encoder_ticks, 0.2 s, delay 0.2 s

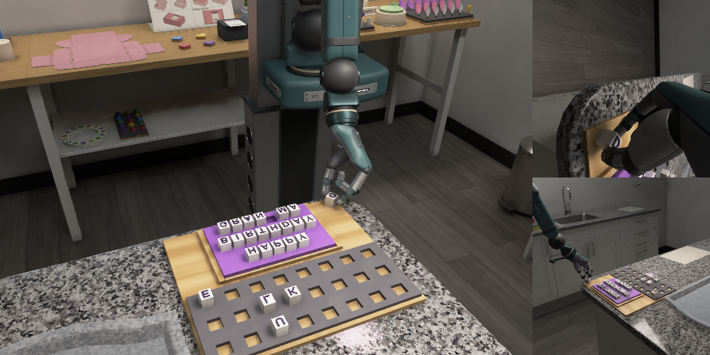R joints 14 20 140 -18 -57, 468 -120 34, 10 -54 -83, 85 48 -21, 8, tips 15 31 124, 15 63 125, 6 43 74. Torso joints 682. Base. Camera 1143 -484 561, -80 26 -54, 31 95 0
2204,2278,3640,1847,1402,8,15,31,124,15,63,125,6,43,74,682,0,0,2048

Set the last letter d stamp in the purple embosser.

2204,2251,3642,1873,1402,0,15,36,123,15,59,124,6,43,69,682,0,0,2048
